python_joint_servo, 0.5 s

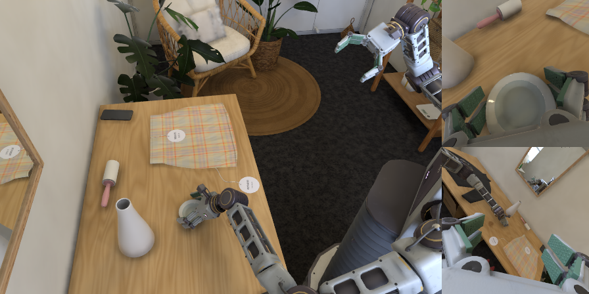R joints 68 54 -23 126 -78 73 -19, 456 -103 526, 41 81 -43, 89 -23 40, 112. L joints 50 53 -64 90 -158 56 67, 746 372 23, 73 21 -65, 27 -96 0, 107. Torso joints 255. Camera 252 843 1070, 41 -56 -72, -80 -60 1
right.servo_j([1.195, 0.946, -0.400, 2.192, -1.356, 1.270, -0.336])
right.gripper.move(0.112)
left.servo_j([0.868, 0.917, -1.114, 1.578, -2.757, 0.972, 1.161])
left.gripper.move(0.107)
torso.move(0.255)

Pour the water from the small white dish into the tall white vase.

right.servo_j([1.196, 0.946, -0.399, 2.193, -1.355, 1.270, -0.335])
left.servo_j([0.905, 0.937, -1.135, 1.603, -2.728, 0.990, 1.161])
left.gripper.move(0.098)
